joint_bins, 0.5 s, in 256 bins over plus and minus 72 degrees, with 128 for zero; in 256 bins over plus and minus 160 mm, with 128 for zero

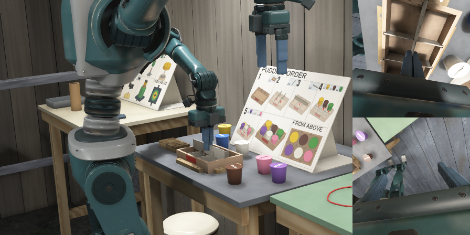R joints -11 114 21 123 -66 85 -142, 340 -339 1174, 0 0 -100, 0 -100 0, 110. L joints 65 46 -105 119 -123 71 8, 317 167 855, 0 0 -100, 95 30 0, 1. Torso joints 500. Base. Camera -132 -1571 1367, 19 96 -22, 98 -21 -6

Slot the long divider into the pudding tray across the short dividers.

128 128 128 128 128 128 128 255 128 126 125 125 127 125 128 1 127 128 128 128
